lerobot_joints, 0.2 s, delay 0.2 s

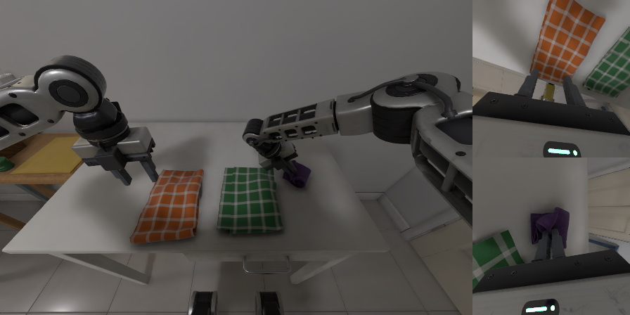R joints 93 11 -123 77 -96 98 -113, 476 -192 177, -3 -67 -75, -3 -75 67, 6. L joints 74 59 -63 126 91 -106 75, 347 223 303, 0 0 -100, 16 -99 0, 49. Torso joints 376. Base. Head 0 45. Camera 121 0 594, 71 0 -71, 0 -100 0
{"right_j1.pos": 92.9, "right_j2.pos": 11.2, "right_j3.pos": -122.9, "right_j4.pos": 76.6, "right_j5.pos": -95.7, "right_j6.pos": 97.8, "right_j7.pos": -112.5, "right_grip.pos": 5, "left_j1.pos": 73.7, "left_j2.pos": 58.7, "left_j3.pos": -62.6, "left_j4.pos": 126.4, "left_j5.pos": 91.0, "left_j6.pos": -105.7, "left_j7.pos": 75.1, "left_grip.pos": 45, "t1.pos": 376.5, "forward.pos": 0.0, "left.pos": 0.0, "turn_left.pos": 0.0, "pan.pos": 0.0, "tilt.pos": 44.9}

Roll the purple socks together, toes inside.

{"right_j1.pos": 92.8, "right_j2.pos": 11.0, "right_j3.pos": -123.1, "right_j4.pos": 76.7, "right_j5.pos": -96.2, "right_j6.pos": 97.6, "right_j7.pos": -112.5, "right_grip.pos": 22, "left_j1.pos": 73.7, "left_j2.pos": 58.8, "left_j3.pos": -62.6, "left_j4.pos": 126.4, "left_j5.pos": 91.0, "left_j6.pos": -105.6, "left_j7.pos": 75.1, "left_grip.pos": 45, "t1.pos": 376.5, "forward.pos": 0.1, "left.pos": 0.0, "turn_left.pos": 0.0, "pan.pos": 0.1, "tilt.pos": 44.8}
